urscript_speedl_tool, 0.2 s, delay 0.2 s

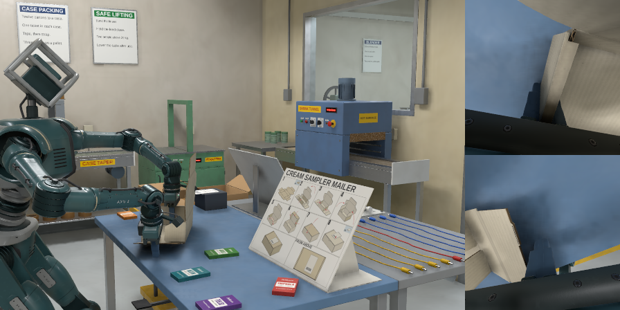R -245 508 1554, 1 94 34, -1 34 -94, 0. L -240 512 1957, 0 100 0, -3 0 -100, 9. Base. Camera 1327, 0 13 99, 100 1 0

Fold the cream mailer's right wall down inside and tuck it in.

speedl(in_tool([0.002, -0.104, -0.106, 0.22, 0.00, 0.00]), a=5) # right
rq_move(254) # right
speedl(in_tool([0.000, 0.000, 0.000, 0.00, 0.00, 0.00]), a=5) # left
rq_move(241) # left
set_base([0.000, 0.000, 0.00])
